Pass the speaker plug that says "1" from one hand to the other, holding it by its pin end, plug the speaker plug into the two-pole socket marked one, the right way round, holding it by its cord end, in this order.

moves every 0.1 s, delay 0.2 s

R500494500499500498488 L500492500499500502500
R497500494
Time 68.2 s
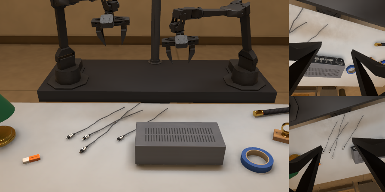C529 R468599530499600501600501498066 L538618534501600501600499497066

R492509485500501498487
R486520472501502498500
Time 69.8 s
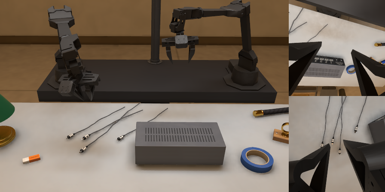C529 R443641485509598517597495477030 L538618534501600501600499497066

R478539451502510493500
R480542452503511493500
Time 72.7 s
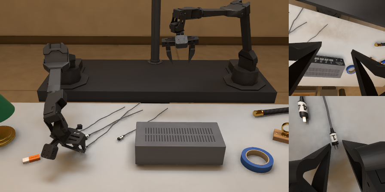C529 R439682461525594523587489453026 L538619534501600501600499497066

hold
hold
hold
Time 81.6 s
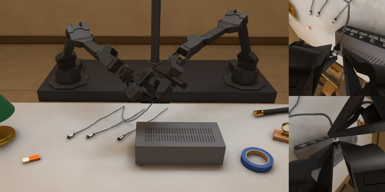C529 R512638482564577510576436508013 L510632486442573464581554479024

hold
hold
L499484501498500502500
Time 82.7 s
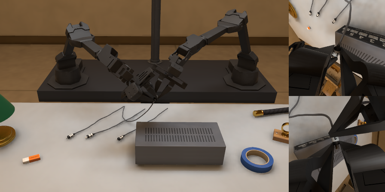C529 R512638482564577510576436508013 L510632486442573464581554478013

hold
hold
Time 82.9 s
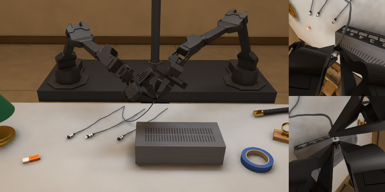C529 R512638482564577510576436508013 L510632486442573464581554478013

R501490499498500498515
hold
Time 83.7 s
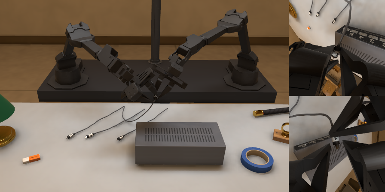C529 R512638482564577510576436509028 L510632487442573464581554478013

R468447490
R466440491 L506486502
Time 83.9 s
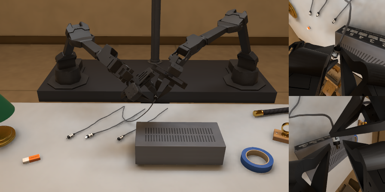C529 R512638482563577510576436508028 L510632487442573464581554478013

R470439493495501496517 L516490505499499501500
R481449497 L528495507500498500500
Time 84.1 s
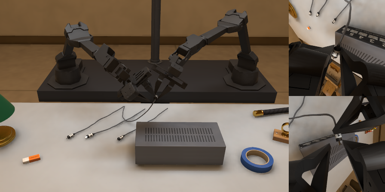C529 R507636481562577512577437507028 L510632487442573464581554478013

R491461500496499496526 L538496508501496500500
L543502507502495499500
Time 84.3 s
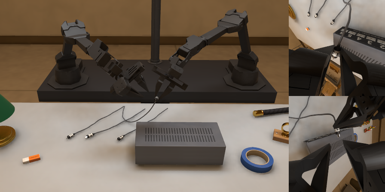C529 R501630479563577511577437506040 L511635488443574465582553479013

R500471502 L543509508503494498500
R500473501495500497500 L540514508503493498500
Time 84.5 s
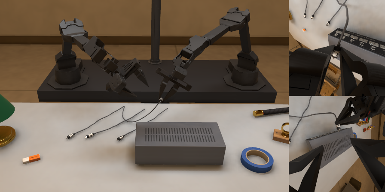C529 R499627478563577511577436506059 L515637489445576465583552480013

L538518509503493497500
L536521508504493497500
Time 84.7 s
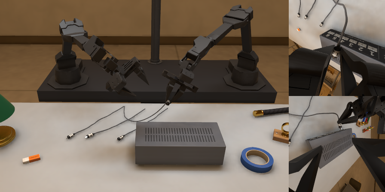C529 R499626479563577512577436507066 L524642490449579466586549485013

L535524506504494497500
L533527503504493497500
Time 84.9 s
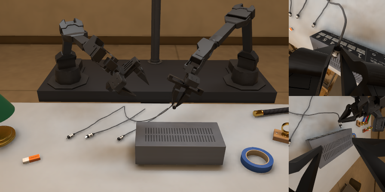C529 R499626479563577512577436507066 L529646492452581467587548489013

L529530501504493497500
L521529499503494497500
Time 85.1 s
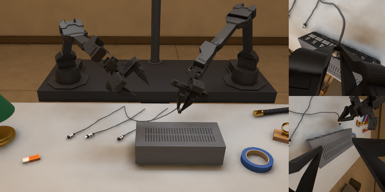C529 R499626479563577512577436507066 L536655494457585469590544495013

L514528498503496497500
L507520497
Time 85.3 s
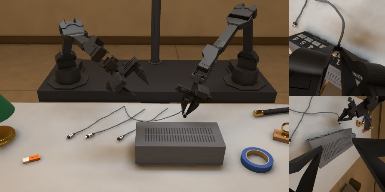C529 R499626479563577512577436507066 L542660494460586470591542500013

L503510497
hold
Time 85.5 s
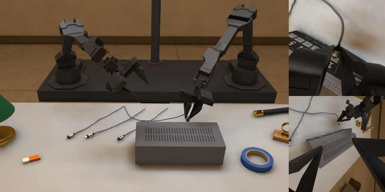C529 R499626479563577512577436507066 L544665494463588471592540504013

L500498498
hold
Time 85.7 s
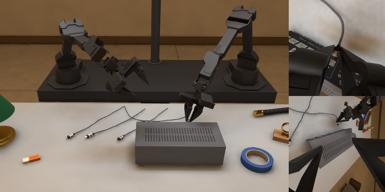C529 R499626479563577512577436507066 L545668494464589471592539505013

L497496494
L493495487
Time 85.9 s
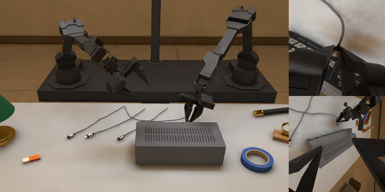C529 R499626479563577512577436507066 L545669494464589471592539505013

L491494481499500502500
L490493478499500502500
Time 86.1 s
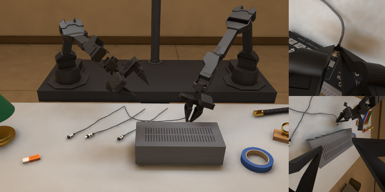C529 R499626479563577512577436507066 L545669494464589472592539505013

L492493481
L494494485
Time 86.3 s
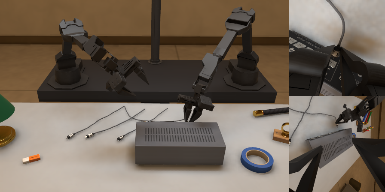C529 R499626479563577512577436507066 L544669492464589472592539505013

L495493490
hold
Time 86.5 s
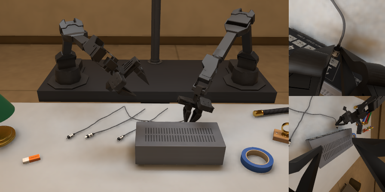C529 R499626479563577512577436507066 L543670489464589472592539505013

hold
L496492494
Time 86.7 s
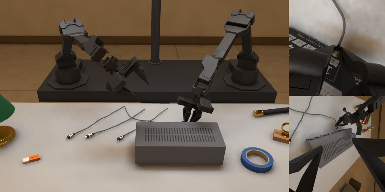C529 R499626479563577512577436507066 L543670489464589472592539505013

L496491491497501501500
L496491489
L497491488496501501500
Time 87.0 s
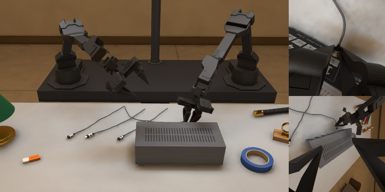C529 R499626479563577512577436507066 L543670488464589472592539505013

L498491488
L498491489497501501500
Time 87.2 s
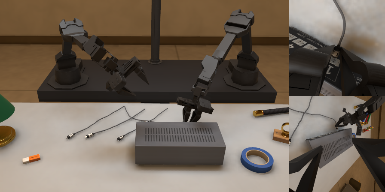C529 R499626479563577512577436507066 L543670488464589472592539504013

hold
hold
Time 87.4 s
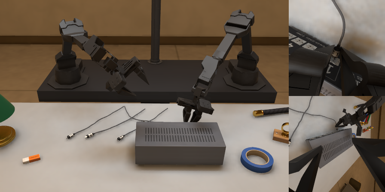C529 R499626479563577512577436507066 L543670487464589472592539504013

L499486493497500502500
L502482493497499503500
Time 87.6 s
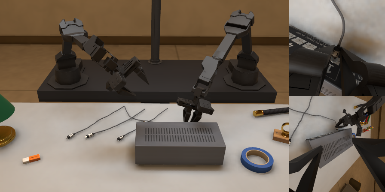C529 R499626479563577512577436507066 L543670486464589472592538503013

L504482492
L506482490497498503500
L503482488
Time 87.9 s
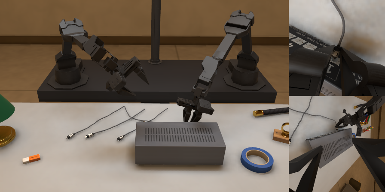C529 R499626479563577512577436507066 L543670486464589472592539503013

L501482485
L500482485
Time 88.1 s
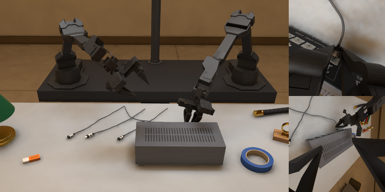C529 R499626479563577512577436507066 L544670486464589472592539503013

hold
hold
hold
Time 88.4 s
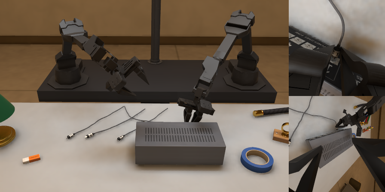C529 R499626479563577512577436507066 L544670486464589472592539504013

L500487487498499502500
L499490488499499502500
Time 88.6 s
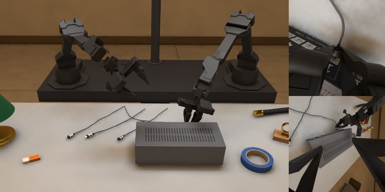C529 R499626479563577512577436507066 L544670486464589472592539504013

L499491488
hold
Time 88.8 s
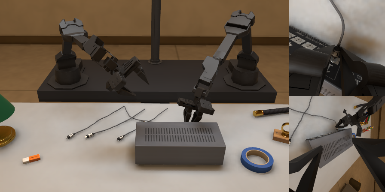C529 R499626479563577512577436507066 L544670486464589472592539504013

L499491489
L498491490
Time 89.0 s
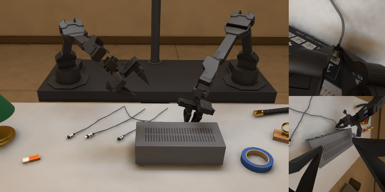C529 R499626479563577512577436507066 L543670486464589473592539504013

hold
hold
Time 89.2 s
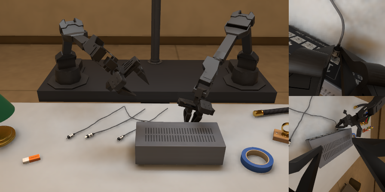C529 R499626479563577512577436507066 L543670486464589473592539504013

L502490485498499502500
L506489479498497503500
L513487469497495503500
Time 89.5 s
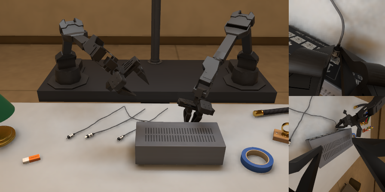C529 R499626479563577511577436507066 L543670486464589473592539504013

L521484460495493503500
L526482455494491503500
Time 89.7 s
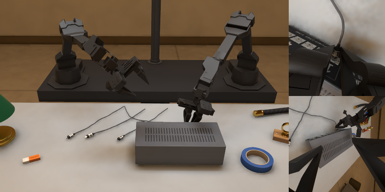C529 R499626479563577511577436507066 L543670486464589474592539505013

L530480451493490503500
L531479450
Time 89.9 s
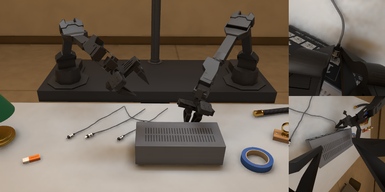C529 R499626479563577511577436507066 L543671485463590475592539505013

L531479449
L531479448
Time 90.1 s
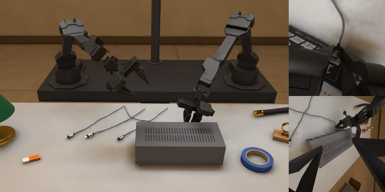C529 R499626479563577511577436507066 L543671485464590476592539505013

hold
L532478448
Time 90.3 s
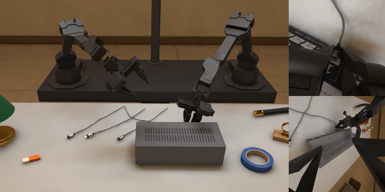C529 R499626479563577511577436507066 L543671485464590476592538505013

hold
hold
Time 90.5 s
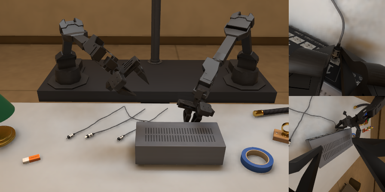C529 R499626479563577511577436507066 L543671485464590476592538505013

L517484464495493503500
L507488476499495503500
L513486468498494503500
L522484457496491504500
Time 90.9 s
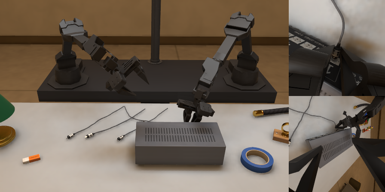C529 R499626479563577511577436507066 L543671485464590477592538505013

L530482450494489504500
L535480445492488504500
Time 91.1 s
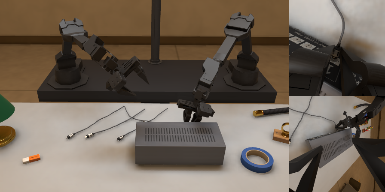C529 R499626479563577511577436507066 L543671485464591479592538506013

L536479443
L536478443
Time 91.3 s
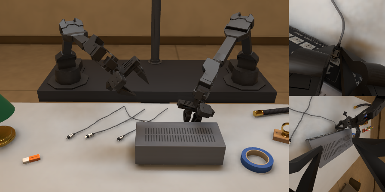C529 R499626479563577511577436507066 L543671485464591480592538506013

L537477442
hold
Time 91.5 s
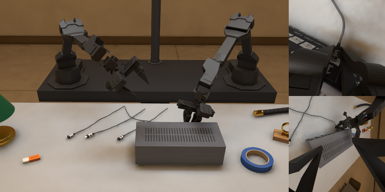C529 R499626479563577511577436507066 L543671485464591480592538506013

hold
L529477452492490504500
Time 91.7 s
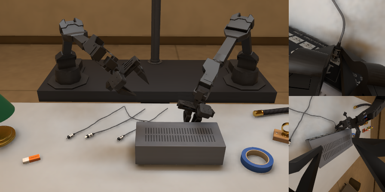C529 R499626479563577511577436507066 L543671484464591480592538506013

L522478461493492504500
L515480469494494504500
L508481477495496504500
L502483485496498503500
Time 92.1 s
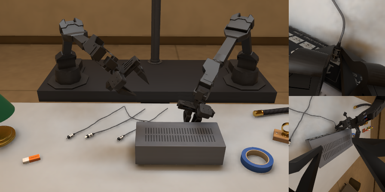C529 R499626479563577511577436507066 L543671484464591480592538506013

L496485492497499503500
L495486493497500503500
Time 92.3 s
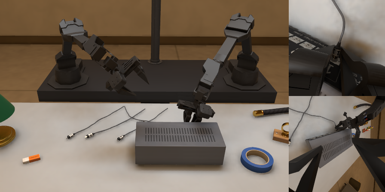C529 R499626479563577511577436507066 L543671484464591480592538506013

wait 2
L496486493497500503510
hold
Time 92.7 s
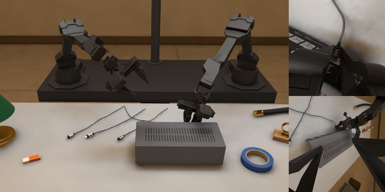C529 R499626479563577511577436507066 L543671484464591481592538506013

hold
L496486494
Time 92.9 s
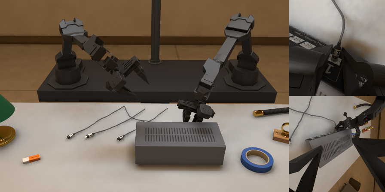C529 R499626479563577511577436507066 L543671484463591481592538506023

L496486494496499502500
L498484495491497502500
L499482497486495502500
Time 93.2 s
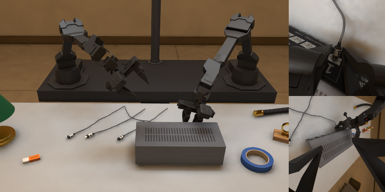C529 R499626479563577511577436507066 L543671484463591481592539506023

L497479502483496503500
L494475504482498505500
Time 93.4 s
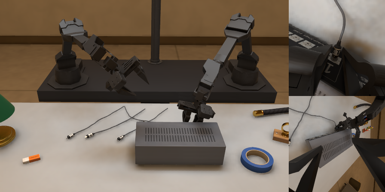C529 R499626479563577511577436507066 L543671484464591479592538506023

L493477504485499505500
L493479503489500505500
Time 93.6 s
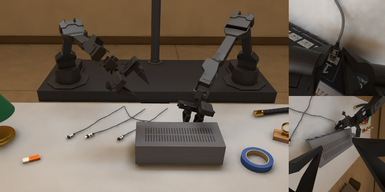C529 R499626479563577511577436507066 L544672484465589471592539507023

hold
L496481498495501503477
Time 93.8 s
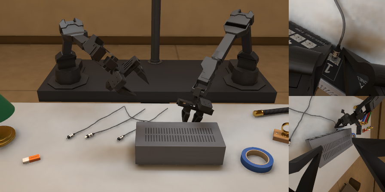C529 R499626479563577511577436507066 L543671486464586464591541505023

hold
hold
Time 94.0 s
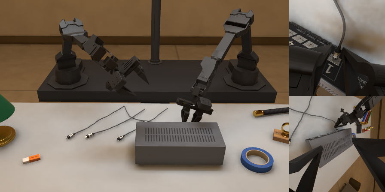C529 R499626479563577511577436507066 L542670486463585462591542504023

hold
hold
